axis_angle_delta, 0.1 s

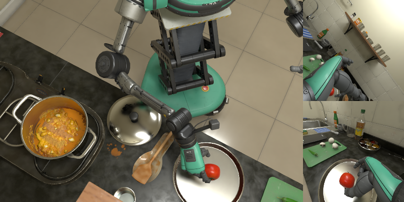R 633 -162 926, 16 47 -87, 95 -31 0, 48, tips 15 4 125, 15 89 126, 6 44 74, -10 40 66, -22 39 59. L 545 84 1226, -3 -100 6, -100 3 -2, 96, tips 15 12 123, 21 -106 124, 4 -106 125, -13 -107 122, -28 -104 102. Camera 771 -392 1939, -38 10 -92, 27 96 0

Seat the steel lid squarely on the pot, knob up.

right position: -3.2 -2.6 2.0; rotation: 0.22 0.73 0.65 0.3; gripper: 3.3; thumb: 0.0 1.1 0.0; index: 0.0 -1.1 0.0; middle: 0.0 -0.1 0.0; ring: 0.0 0.0 0.0; little: 0.0 0.0 0.0
left position: 0.0 -0.1 0.0; rotation: 0.74 -0.62 0.24 0.1
